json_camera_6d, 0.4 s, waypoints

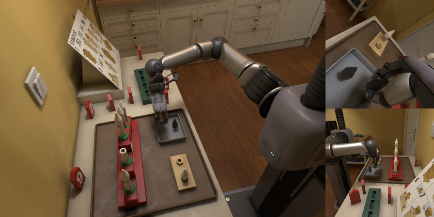R 2 42 814, 6 73 68, 11 67 -73, 16, tips 13 23 105, 20 53 105, 5 51 105, -9 36 46. Base. Camera 666, -6 -73 -68
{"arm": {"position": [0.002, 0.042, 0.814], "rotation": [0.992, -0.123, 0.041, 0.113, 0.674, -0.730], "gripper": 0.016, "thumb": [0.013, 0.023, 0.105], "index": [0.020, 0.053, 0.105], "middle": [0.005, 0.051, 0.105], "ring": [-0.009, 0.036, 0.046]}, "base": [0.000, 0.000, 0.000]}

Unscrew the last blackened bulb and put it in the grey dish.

{"arm": {"position": [0.001, 0.048, 0.818], "rotation": [0.992, -0.123, 0.041, 0.113, 0.673, -0.730], "gripper": 0.001, "thumb": [0.013, 0.032, 0.102], "index": [0.019, 0.049, 0.104], "middle": [0.005, 0.046, 0.103], "ring": [-0.009, 0.036, 0.047]}, "base": [0.000, 0.000, 0.000]}
